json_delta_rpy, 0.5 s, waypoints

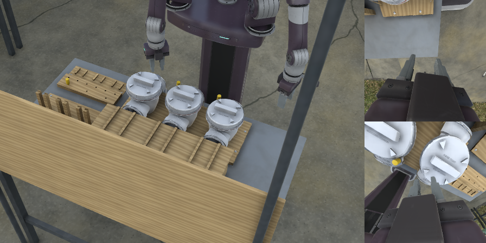R 344 -149 229, -1 1 -100, 64 -76 -1, 30. L 319 394 250, 1 0 -100, -97 23 -1, 51. Base. Camera 1640 502 1559, -61 -25 -76, -41 91 3

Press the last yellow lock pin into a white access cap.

{"right": {"position": {"x": 34.1, "y": -191.6, "z": -17.4}, "rotation": {"roll": -0.2, "pitch": -0.2, "yaw": 0.0}}, "left": {"position": {"x": 0.0, "y": -0.3, "z": 0.1}, "rotation": {"roll": 0.1, "pitch": 0.0, "yaw": 0.0}}, "base": {"forward": 0.0, "left": 0.1, "turn_left": 0.0}}
